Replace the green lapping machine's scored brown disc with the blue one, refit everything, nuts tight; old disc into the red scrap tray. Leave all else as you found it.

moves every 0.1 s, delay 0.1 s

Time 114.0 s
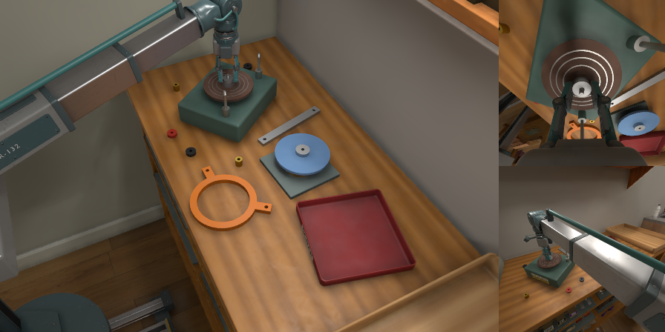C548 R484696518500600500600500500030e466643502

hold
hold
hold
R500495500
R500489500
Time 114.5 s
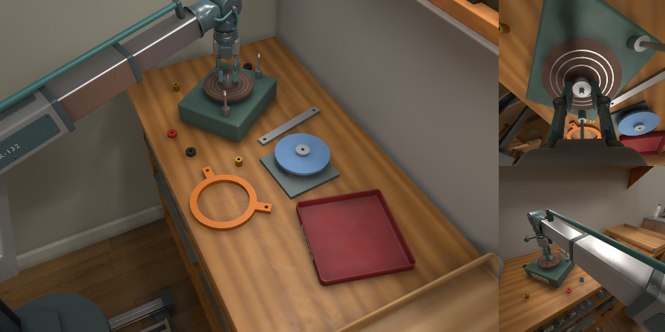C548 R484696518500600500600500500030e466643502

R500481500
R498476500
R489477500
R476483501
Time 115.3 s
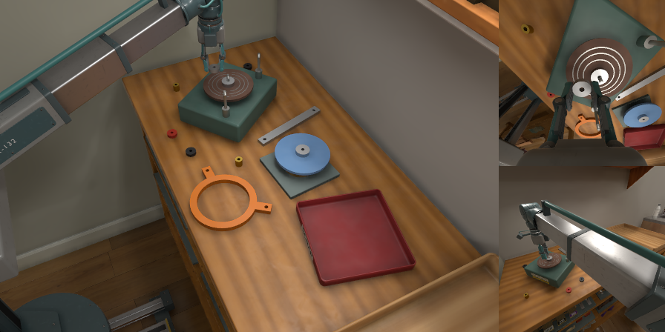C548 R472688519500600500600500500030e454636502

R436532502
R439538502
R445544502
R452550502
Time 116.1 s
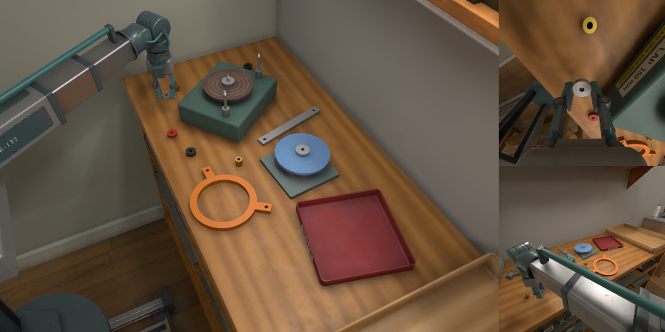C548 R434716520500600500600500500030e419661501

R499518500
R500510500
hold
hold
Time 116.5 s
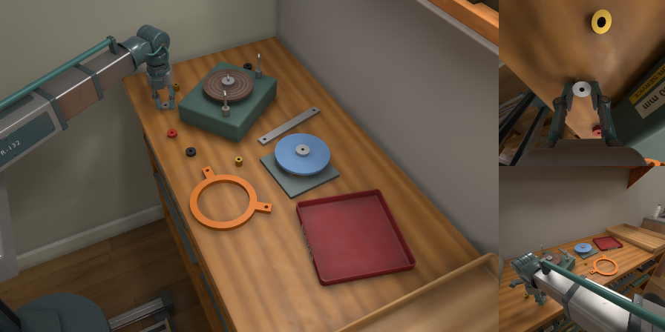C548 R433725521500600500600500500030e418668501

hold
R500501500500500500515
hold
hold
hold
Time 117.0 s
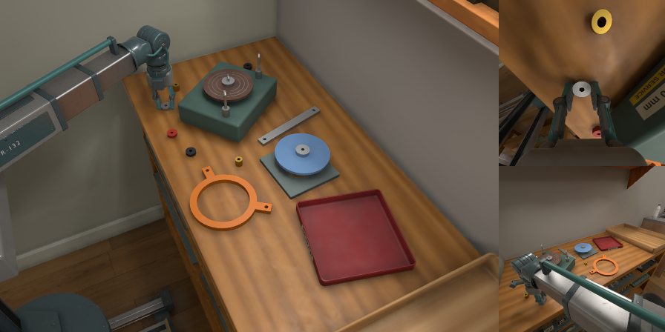C548 R433725521500600500600500500030e418668501

hold
hold
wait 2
R500492500
R501481500500500500510
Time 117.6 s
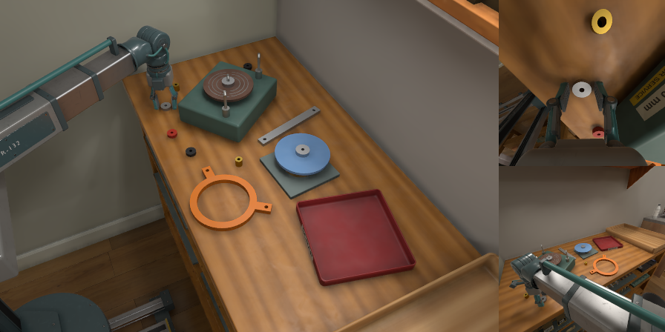C548 R433725521500600500600500500044e418668501

R507463500
R515449499
R528443499
R540444498
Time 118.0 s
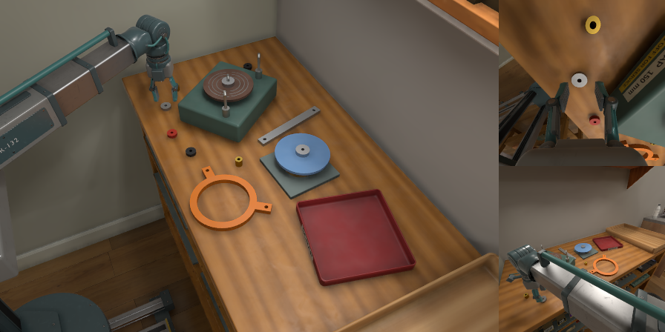C548 R435714520500600500600500500049e420659501

R552449498
R560455498
R566463498
R568470498
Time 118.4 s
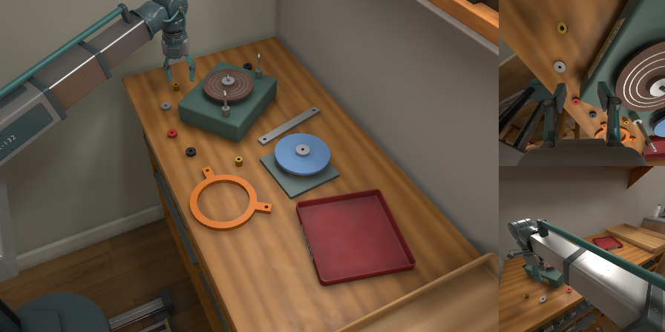C548 R455694520500600500600500500054e441640502

R567479497
R563487497
R549498498
R534505499500500499500
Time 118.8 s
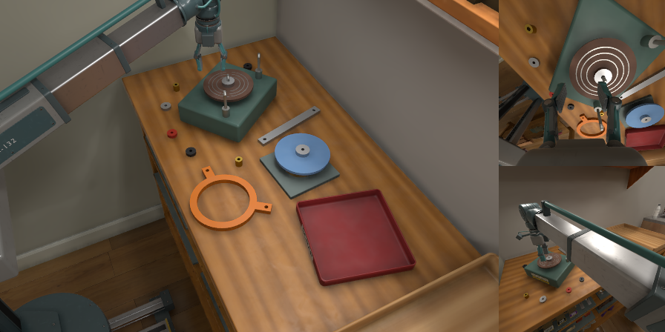C548 R478686518499600500600501500054e462634502

R517509500
R507508500
R501506500
hold
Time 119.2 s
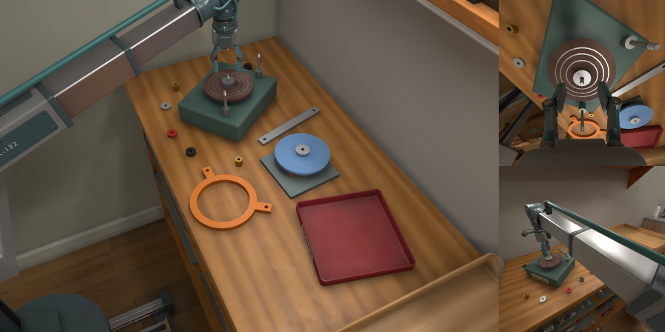C548 R484689518500600500600500500054e466636502

hold
hold
hold
R500513500
R500525500
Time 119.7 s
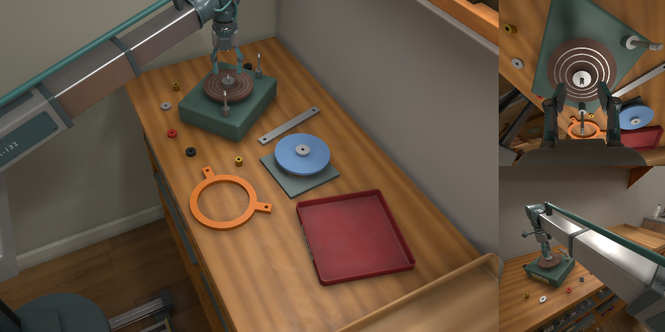C548 R484690518500600500600500500054e465637502

R500529499
R500522500500500500460
R500513500500500500460
R500506500500500500460
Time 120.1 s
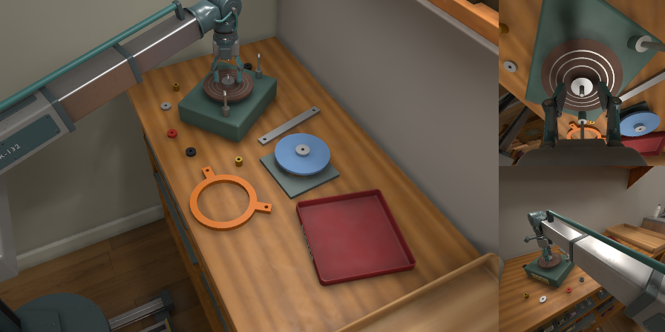C548 R484699518500600500600500500054e465645502

hold
R500500500500500500460
R500500500500500500490
R500500500500500500490
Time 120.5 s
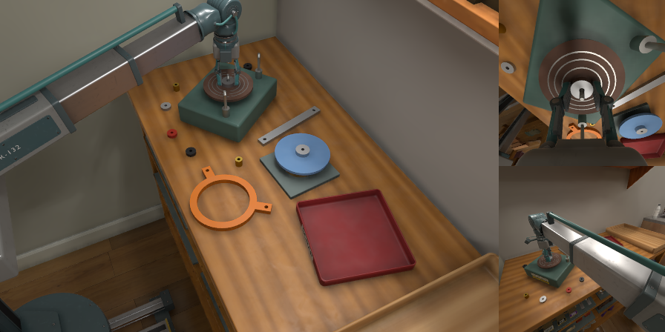C548 R484699518500600500600500500036e465646502

R500500500500500500490
hold
hold
R500490500
R500480500
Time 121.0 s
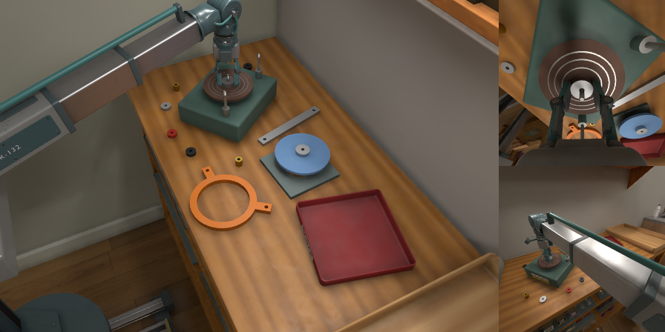C548 R484699518500600500600500500036e465646502

R500466500
R501457498
R505453492
R511454483
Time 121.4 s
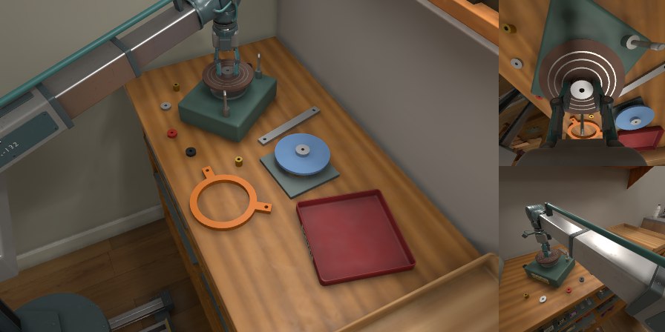C548 R484688518500600500600500500036e466638502

R521462467
R530472453
R537484443
R539493439
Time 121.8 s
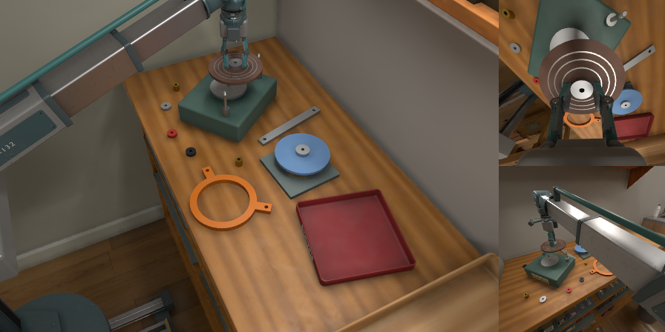C548 R492676506500600500600500500036e471626493

R540501438
R539505438
R539508439
R539510439
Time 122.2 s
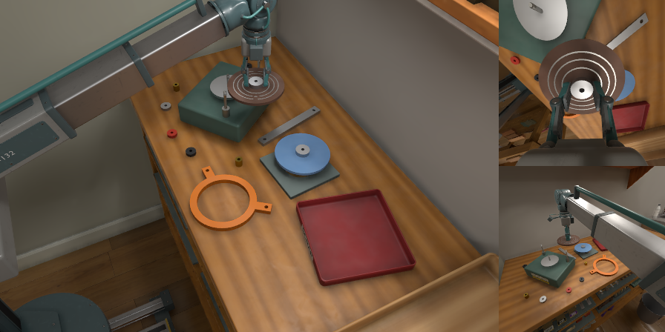C548 R506676484500600500600500500036e484625474

R539512440
R539513439
R539515440
R539516440
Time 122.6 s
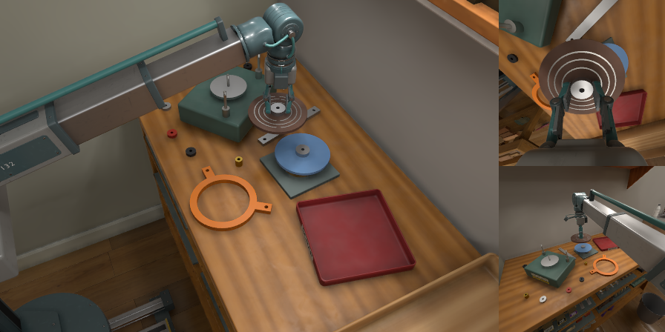C548 R522682459500600500600500500036e499630450

R538518441
R538518441
R538519441
R538520441
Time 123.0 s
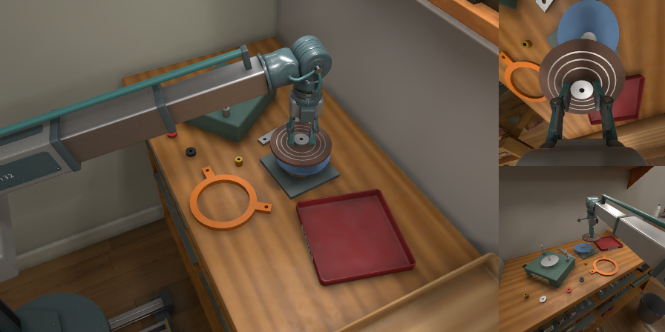C548 R534688441500600500600500500036e508635437

R537521441
R537522442
R537524442
R537525443
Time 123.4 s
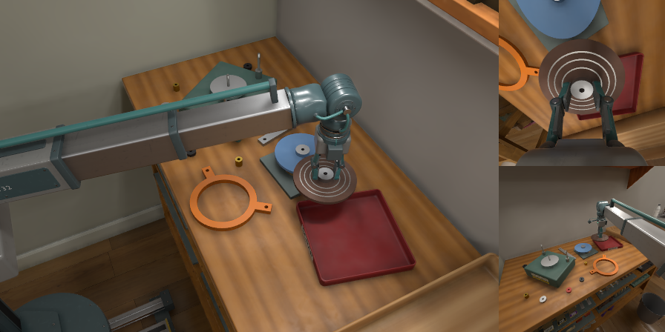C548 R547696419500600500600500500036e521642418

R534525447
R530525453
R522521465
R515518476
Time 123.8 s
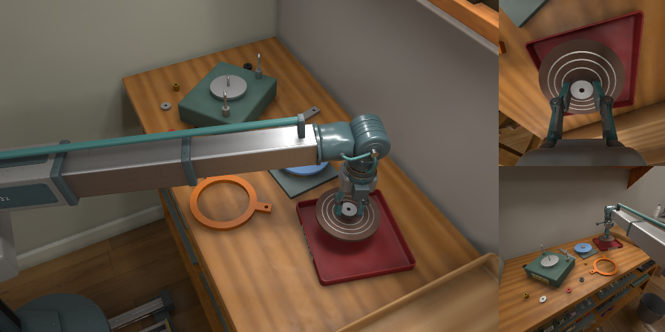C548 R559706401500600500600500500036e533650401

R507512488
R503507495
R500503499
R500501500
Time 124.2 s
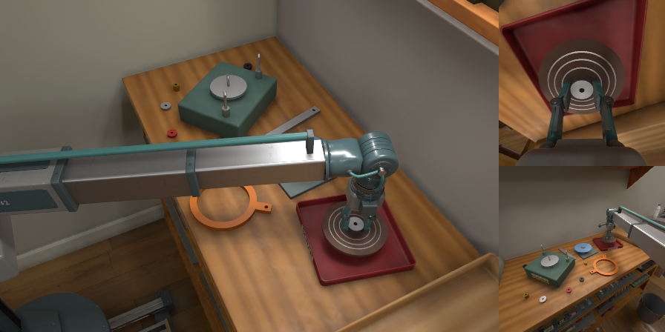C548 R562710396500600500600500500036e537655396

hold
hold
hold
R499507500
R499516500
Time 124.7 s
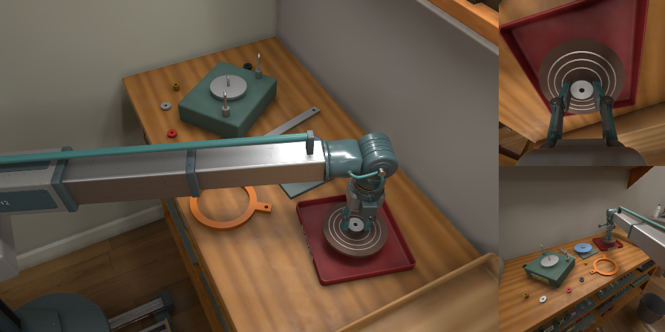C548 R562711396500600500600500500036e537656396

R499524500
R500525500
R500519500
R500512500
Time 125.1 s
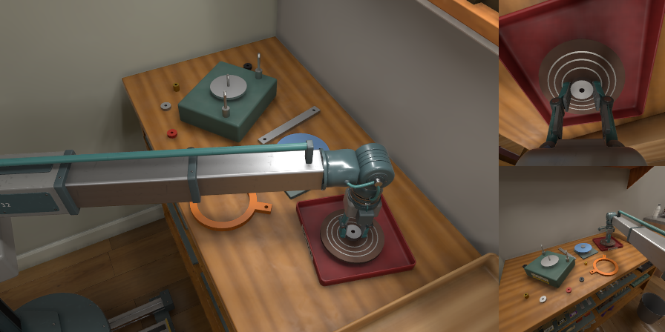C548 R562719396500600500600500500036e536662396

R500505500
hold
hold
R500500500500500500514
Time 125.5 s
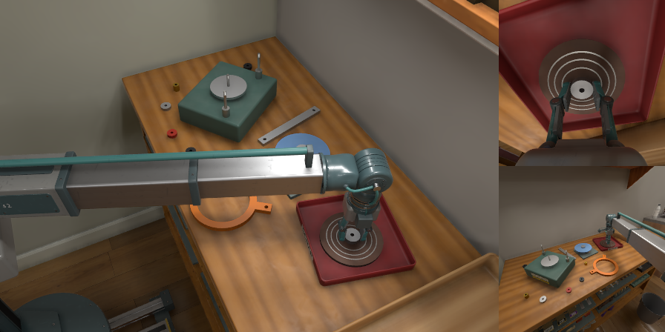C548 R562722396500600500600500500036e537665396

hold
hold
hold
hold
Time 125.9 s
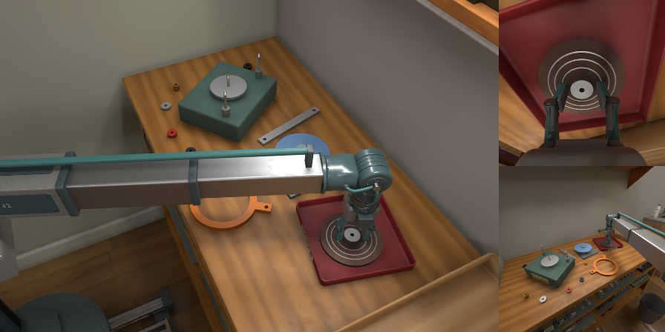C548 R562722396500600500600500500050e537665396

hold
R499491500
R499482502500501500504
R495475511500504500500
R491474522500508500500
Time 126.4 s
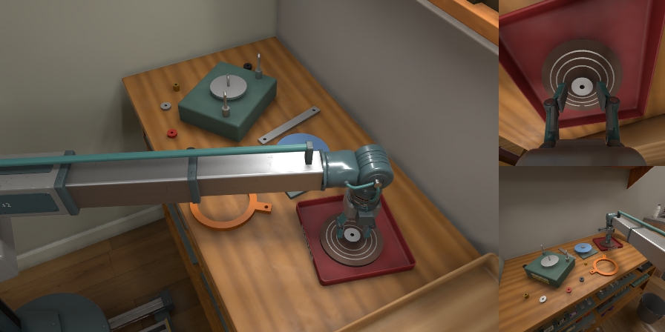C548 R561718397500600500600500499051e536663396

R484476539500515500500
R479477551500522500500
R475480560500527500500
R474484563500529500500
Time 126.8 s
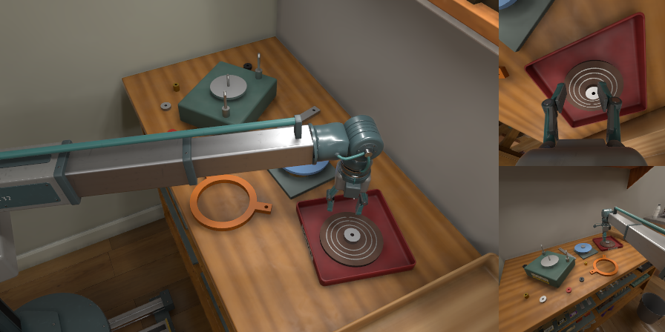C548 R556709411500600500598500479054e532655406

R474487564500529500500
R474489565500529500500
R474491565501529500500
R474494564501529500500
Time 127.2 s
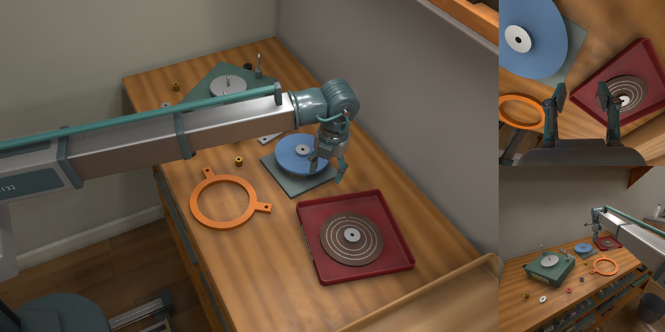C548 R546704437500600499582499443054e521650432

R475498559501529500500
R478502553500528501500
R484507539500523501500
R490510526500517500500
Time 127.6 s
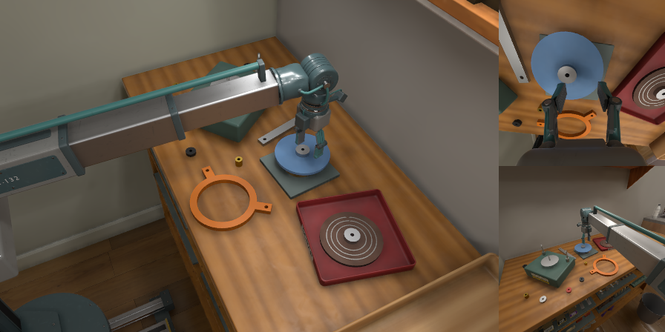C548 R538704455500600499561500421054e515649445

R495511513501510500500
R498508505
R499505501
hold
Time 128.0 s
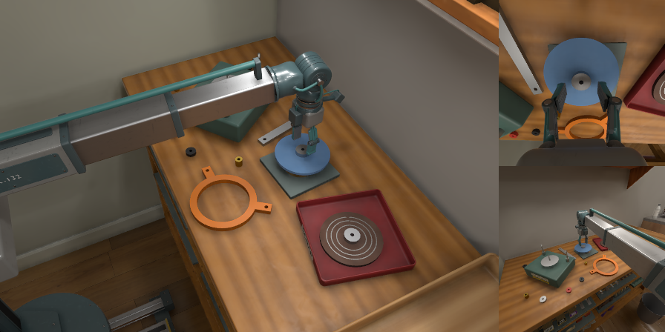C548 R536707459500600500551500414054e513652451

hold
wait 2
R500509500
R500517501
R500518501
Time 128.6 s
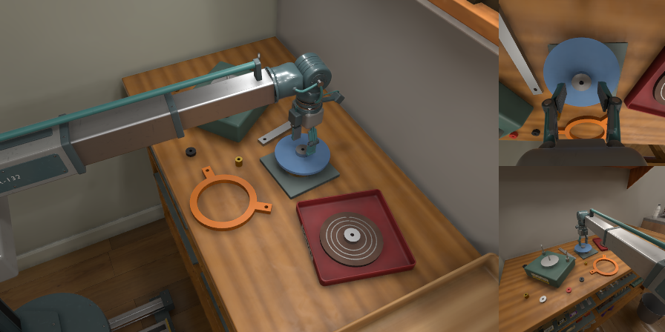C548 R536708459500600500551500414054e513653451

R500511501500500500460
R500505501500500500460
R500503500500500500460
R500502500500500500460
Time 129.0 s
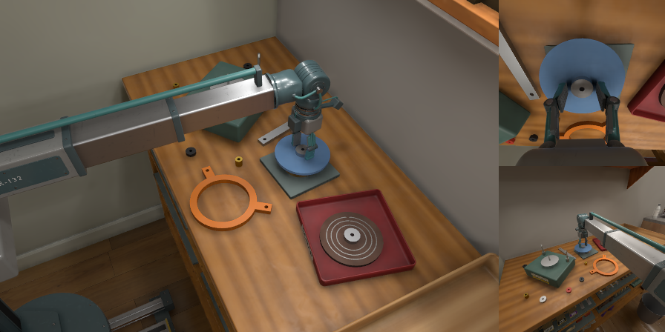C548 R536713460500600500551500414039e513658451

R500501500500500500490
R500501500500500500490
R500501500500500500490
hold
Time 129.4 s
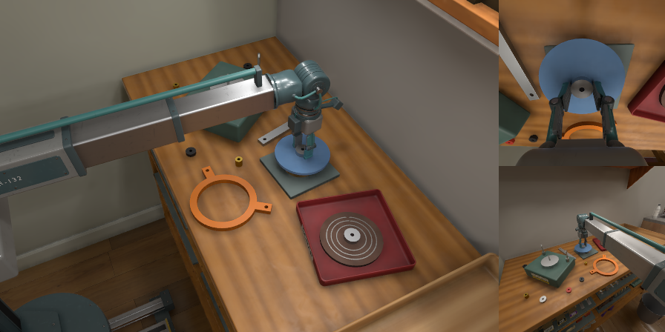C548 R536713460500600500551500414038e513658451

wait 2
R500495500
R499487501
R493470508500503500500
R485456516500507500500
R474447529500513500500
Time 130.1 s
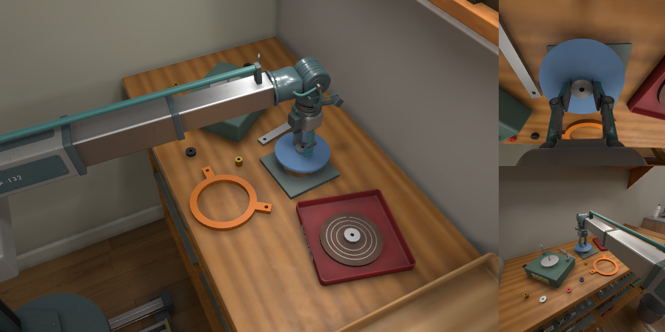C548 R536710460500600500550500414038e512654452

R465448538500519500500
R459452545500523500500
R455458548500526500500
R454463550500527500500
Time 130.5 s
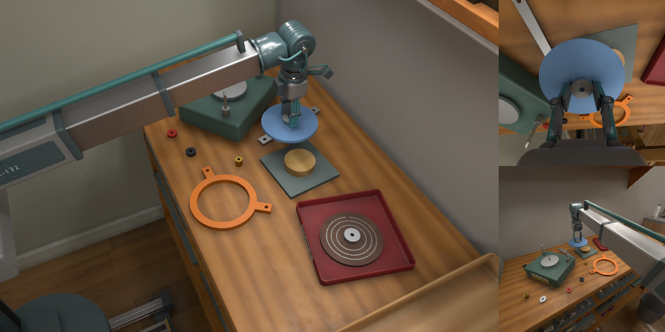C548 R523690475500600500528500404038e499636466

R453467552500527500500
R452472553500527500500
R451476554500526500500
R449482555501527500500
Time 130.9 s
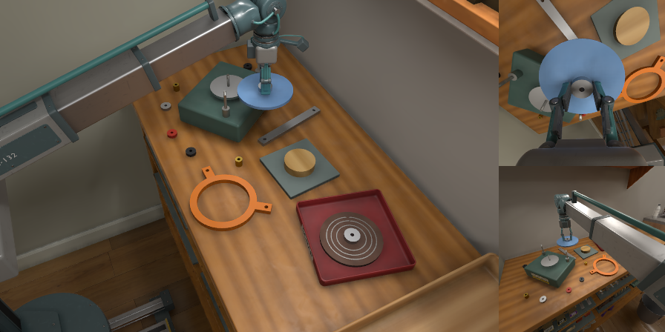C548 R509680491500600500499500400038e487628479

R450489555501526500500
R453504550501525500500
R461517543500522501500
R474526528500516501500
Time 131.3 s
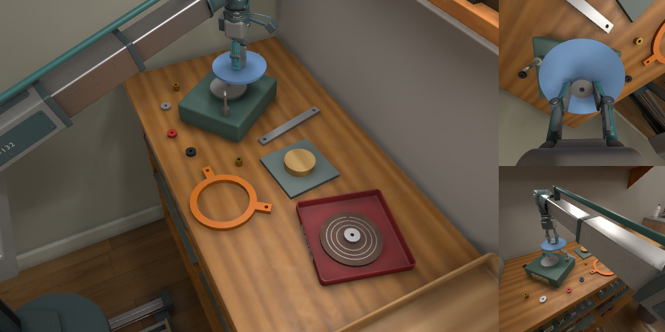C548 R489677512501600500464500407038e469627499

R487525515500510500500
R495519505501505500500
R499512501
hold
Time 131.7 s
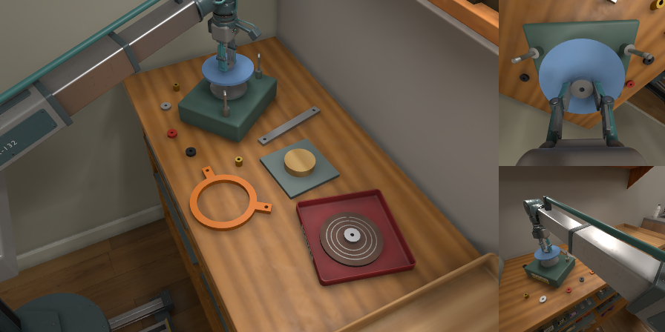C548 R484686518500600500453500412038e466634502

R500501499
hold
hold
hold
R500499500
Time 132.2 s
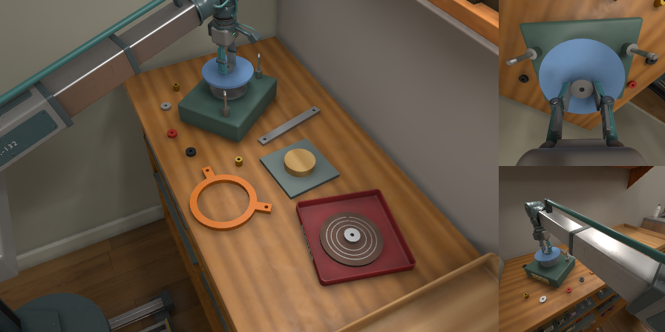C548 R484687518500600501452500412038e466635502

R500500500
R499502500
R499503500
R499504500
R500504500
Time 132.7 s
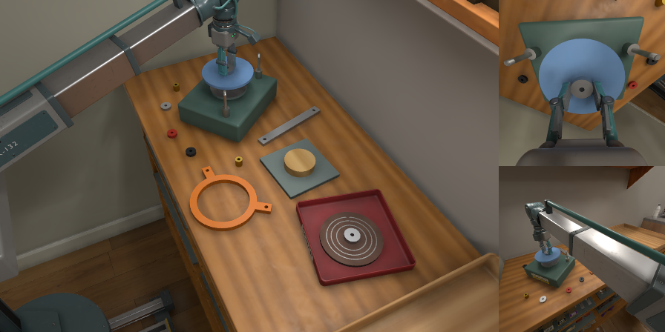C548 R484688518500600501452500412038e465635502

R500504500
R500504500
R500504500
R500504500
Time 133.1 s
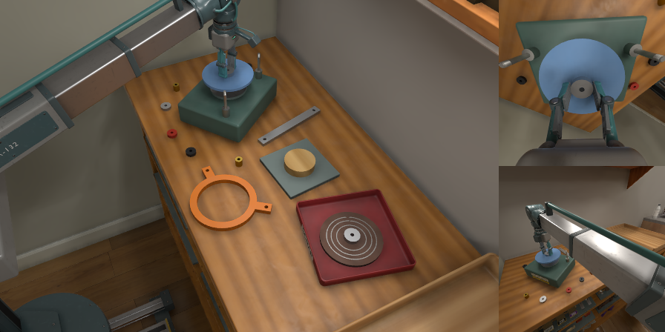C548 R484690518500600500452500412038e465637502

R500504500
R500504500
R500504500
R500502499
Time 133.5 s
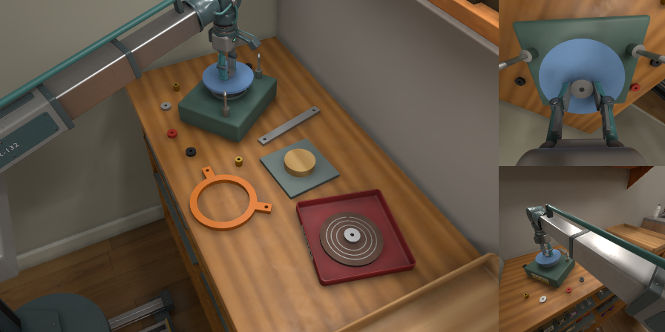C548 R484692518500600500452500412038e466639502

R499499498
R498499499
R499499501
R500500501
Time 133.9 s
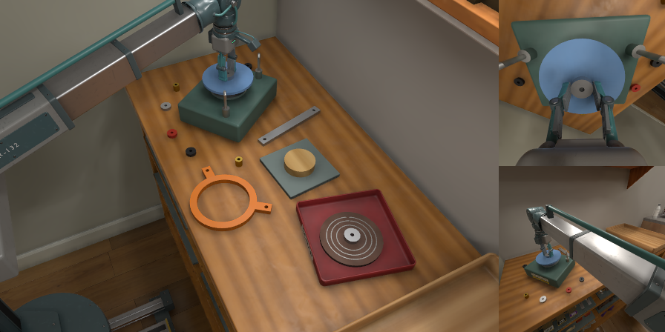C548 R484692518500600501452501412038e465639502

R501503500
R501505500
R500505499
R499505500
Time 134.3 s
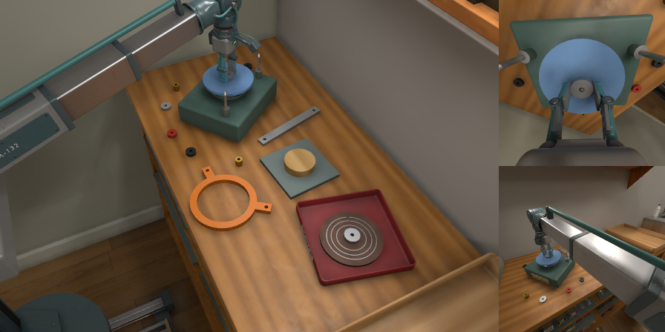C548 R484694518500600500452500412038e465641502

R500505500
R500505500
R500505500
R500505499
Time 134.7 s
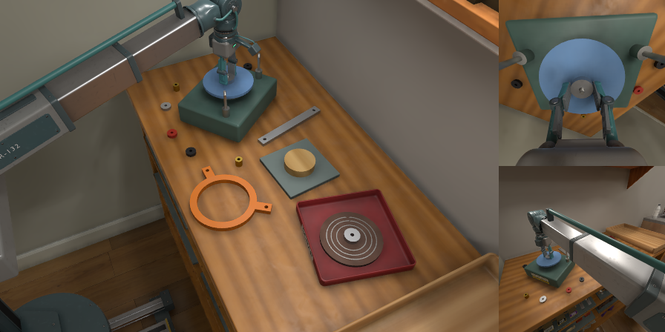C548 R484696518500600500452500412038e465643502

R500505500
R500505500
R500504500
hold
